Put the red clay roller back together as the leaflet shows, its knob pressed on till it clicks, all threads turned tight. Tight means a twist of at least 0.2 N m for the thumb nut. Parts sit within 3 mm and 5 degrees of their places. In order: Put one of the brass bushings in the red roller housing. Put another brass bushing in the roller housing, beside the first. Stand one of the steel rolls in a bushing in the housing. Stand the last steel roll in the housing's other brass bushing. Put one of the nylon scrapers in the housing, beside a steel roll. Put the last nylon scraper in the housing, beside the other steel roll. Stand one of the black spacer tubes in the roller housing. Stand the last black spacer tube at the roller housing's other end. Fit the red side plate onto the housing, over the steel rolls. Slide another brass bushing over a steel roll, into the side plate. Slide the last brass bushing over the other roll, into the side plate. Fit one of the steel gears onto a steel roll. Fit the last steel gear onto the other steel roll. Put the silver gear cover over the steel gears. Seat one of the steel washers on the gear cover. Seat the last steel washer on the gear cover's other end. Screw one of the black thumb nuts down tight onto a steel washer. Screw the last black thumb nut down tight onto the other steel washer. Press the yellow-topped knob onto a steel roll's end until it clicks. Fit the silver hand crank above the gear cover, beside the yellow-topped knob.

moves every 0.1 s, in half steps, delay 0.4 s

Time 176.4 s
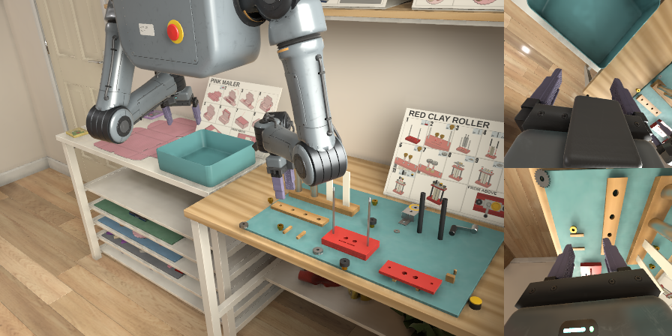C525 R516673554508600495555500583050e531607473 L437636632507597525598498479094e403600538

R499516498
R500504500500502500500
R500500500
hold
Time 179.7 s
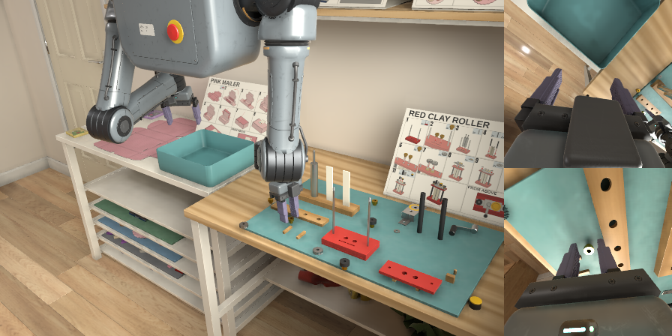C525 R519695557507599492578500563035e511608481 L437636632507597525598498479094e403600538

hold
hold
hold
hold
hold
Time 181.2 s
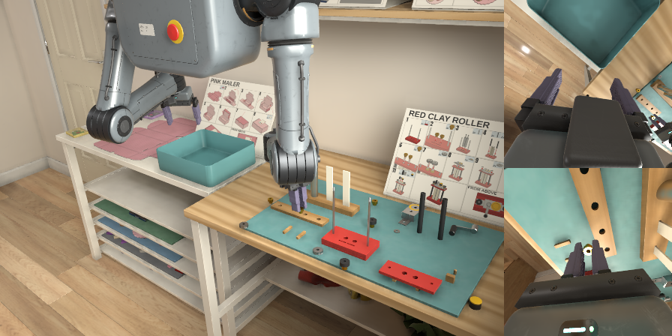C525 R530685556507599492578500563018e518608477 L437636632507597525598498479094e403600538

R568458434
R556462426500502500500
R538470425
R520482429
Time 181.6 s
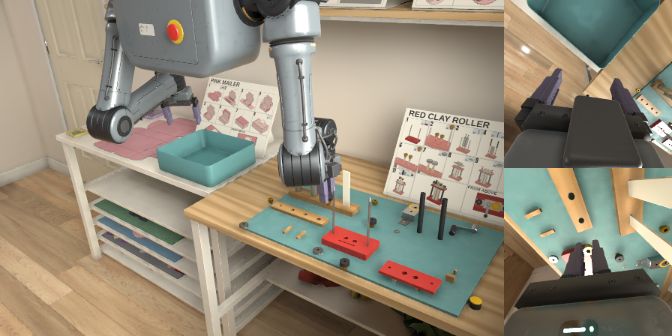C525 R550676549507599492578500563018e521607471 L437636632507597525598498479094e403600538

R504502433
R493522442
R490544461
R492560477
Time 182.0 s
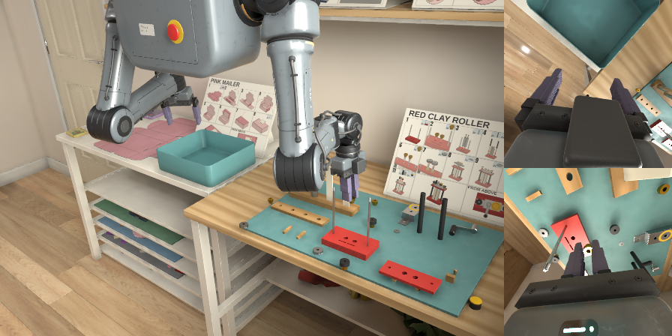C525 R562668534506600493578500562018e518605461 L437636632507597525598498479094e403600538

R495566489e460502524
R497566493499500498500e472504525
R500554496
R498538501
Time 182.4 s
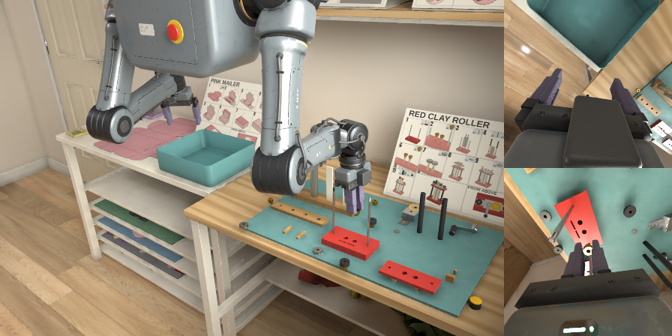C525 R562672522506600492578500562018e507603457 L437636632507597525598498479094e403600538

R500520500
hold
hold
hold
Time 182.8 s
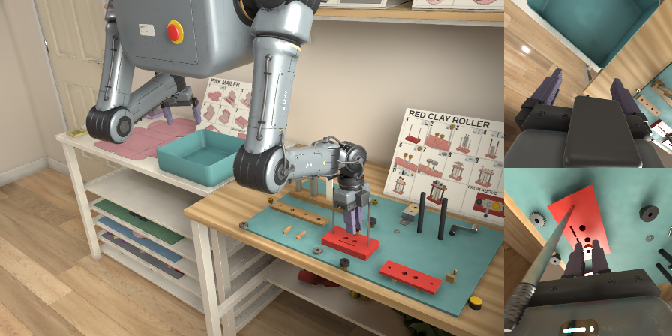C525 R561686520506599492579500562018e499603463 L437636632507597525598498479094e403600538

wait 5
R498502501499498498500
R497506499
R497508499
R498510501
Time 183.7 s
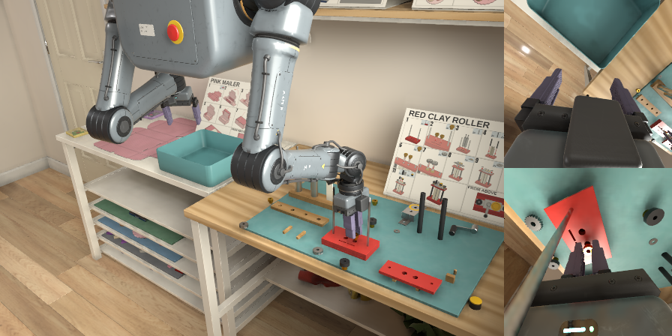C525 R561688520507599492579500562018e499604464 L437636632507597525598498479094e403600538

R501510502
R500510500
R500510500
R500506500
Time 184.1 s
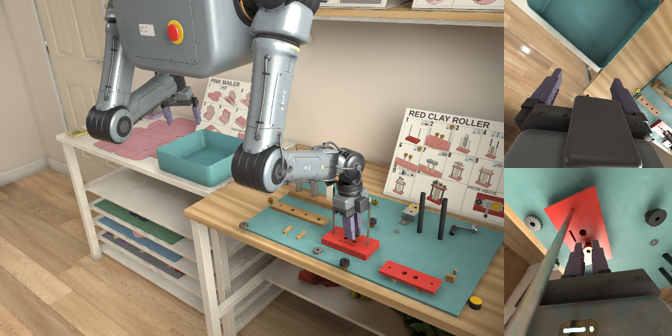C525 R561689519508599492578499563018e499604464 L437636632507597525598498479094e403600538

R500502500
hold
hold
R500500500500500500510
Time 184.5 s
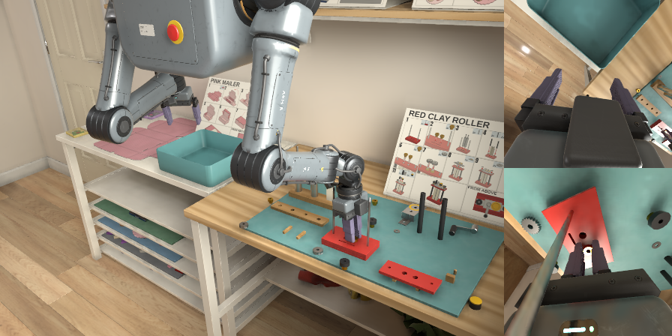C525 R561691520508599492578499563018e498604465 L437636632507597525598498479094e403600538

R500500500500500500508
hold
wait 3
R500492500
R500480500
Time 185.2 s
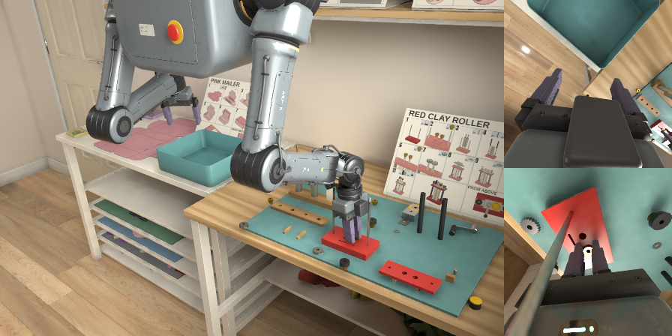C525 R561692520508599492578499563018e498604466 L437636632507597525598498479094e403600538

R501460497
R502436499
R513430510
R532440530501500502500
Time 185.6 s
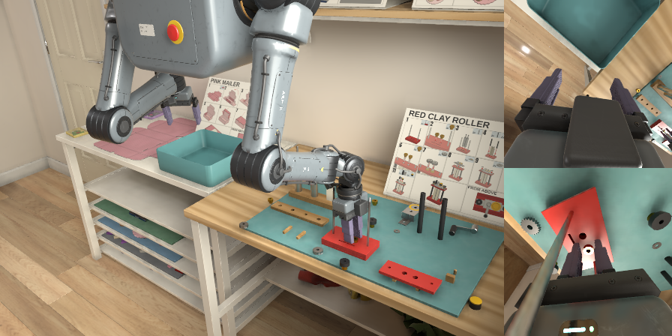C525 R561691520508599492578499563026e498604465 L437636632507597525598498479094e403600538

R552462552503500503500
R562488569503500503500
R556508580503500503509
R547518589504500505500
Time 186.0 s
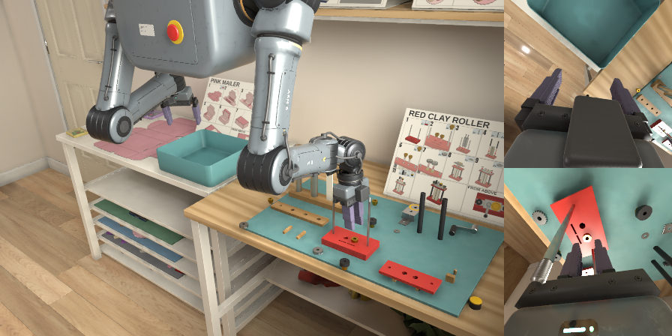C525 R562679520508599492578499563026e503603459 L437636632507597525598498479094e403600538

R537524593507500506500
R536524594506500504500
R534524594506500504500
R536524595507500506500
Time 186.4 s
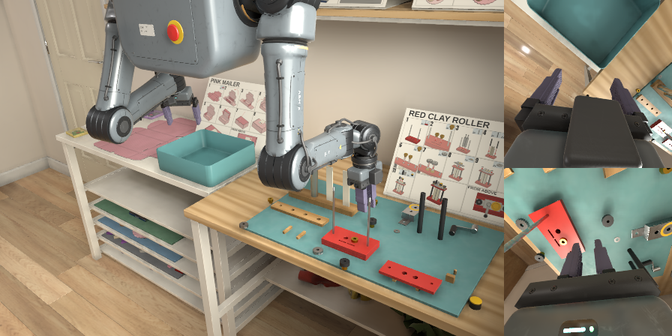C525 R574675534506600494578499563026e513607472 L437636632507597525598498479094e403600538

R533524592507500506500
R532520584509500505500
R526520565
R515520539503500503500
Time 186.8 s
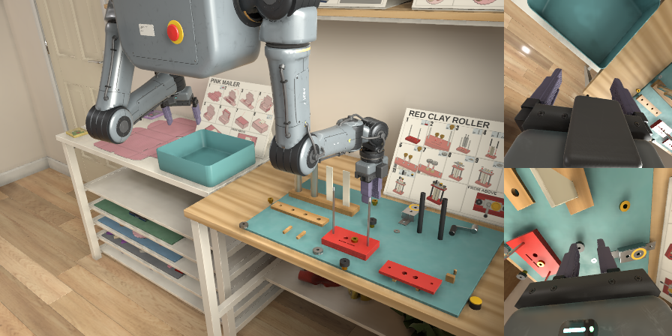C525 R582681555502600498578500563035e520609493 L437636632507596525598498479094e403600538

R505516517503498501500
hold
hold
R500500500
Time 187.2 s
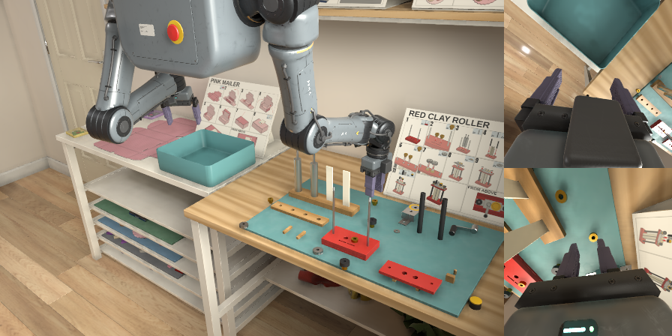C525 R589686573497600503578500562035e528604513 L437636632507596525598498479094e403600538

hold
hold
hold
hold
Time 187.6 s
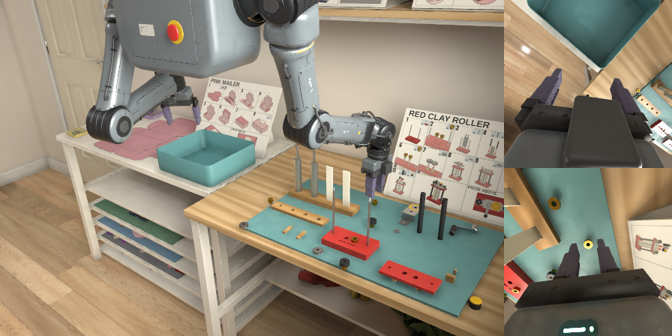C525 R589688575497600504578500563035e529603515 L437636632507597525598498479094e403600538

hold
R499514498
R499528498
R500532500
R501528502
R500518500
hold
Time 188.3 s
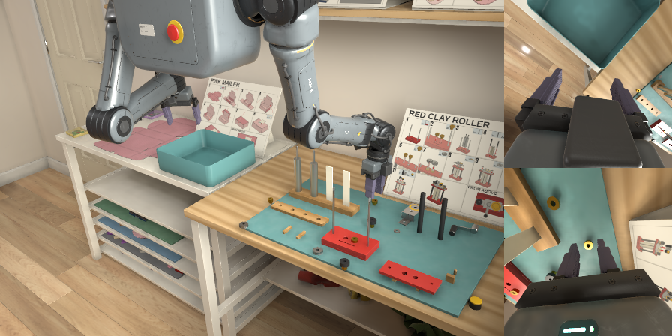C525 R589690575497600504578500563035e529603516 L437636632507597525598498479094e403600538

hold
R500498500500502500465
R500500500
hold
